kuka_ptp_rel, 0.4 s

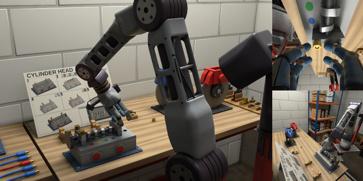R joints 52 13 115 -31 64 32, 485 -407 139, -44 -18 -88, 38 -92 0, 28, tips 19 -22 146, 18 22 146, -18 22 147, -18 -22 147. Torso joints 277. Base. Camera 550 650 591, -11 -95 -30, -99 12 -1

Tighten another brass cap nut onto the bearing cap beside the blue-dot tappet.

PTP_REL {A1 0.75, A2 -6.90, A3 9.19, A4 -6.77, A5 -16.85, A6 -23.88}
